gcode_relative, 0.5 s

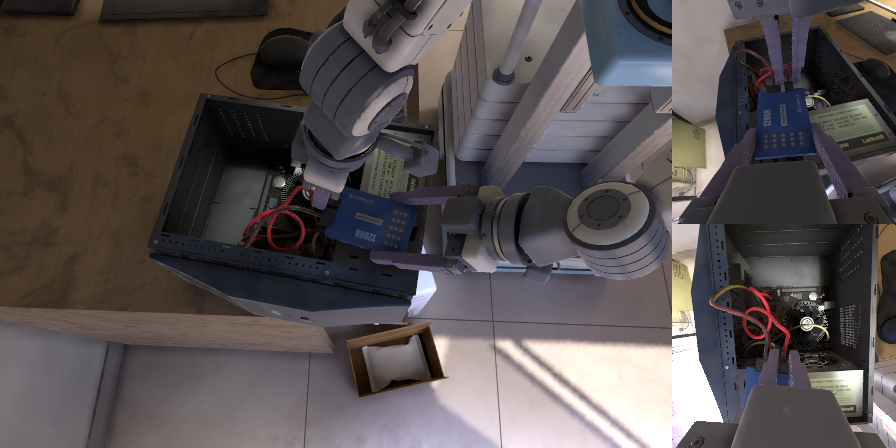R 493 -593 209, -6 -18 -98, -96 28 0, 13. L 532 -508 197, -22 -73 -65, -96 29 0, 69. Camera 721 -540 728, -34 -6 -94, -5 100 -5

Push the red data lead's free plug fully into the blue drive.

T1 G91 G1 X1.7 Y3.5 Z0.6 A0.0 B0.0 C0.0 S0.0
T2 G91 G1 X0.0 Y0.0 Z0.0 A0.0 B0.0 C0.0 S59.0
